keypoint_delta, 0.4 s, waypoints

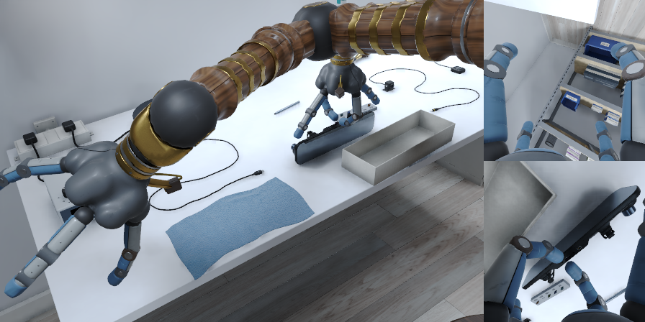R 222 629 1077, 0 100 0, -54 0 84, 12, tips 0 -16 163, 145 0 158, 0 16 163, -146 0 158. L -307 431 473, -76 64 1, 64 76 -16, 195, tips 0 110 179, 110 0 179, 0 -110 179, -110 0 179. Camera 712, -5 57 82, 100 8 0

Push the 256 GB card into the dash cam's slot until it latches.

R504503493500501500500501500t500500500i500500500m500500500r500500500 L500500500
